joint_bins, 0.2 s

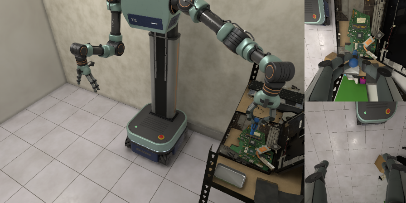R joints 6 0 110 0 -115 -90, 433 -237 785, 0 0 -100, 0 100 0, 126, tips 0 -75 146, 12 74 147, -12 74 147. L joints 29 64 51 55 -99 -125, 410 714 903, 0 -5 -100, 0 100 -5, 9, tips 0 12 145, 12 -14 146, -12 -15 146. Torso joints 678. Camera 1206 705 1537, -67 -42 -61, -51 86 -2

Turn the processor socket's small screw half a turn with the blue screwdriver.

128 128 128 128 128 128 255 128 128 128 128 128 128 128 128 128 129 127 127 127 128 128 0 128 128 128 128 128 128 128 128 128 128
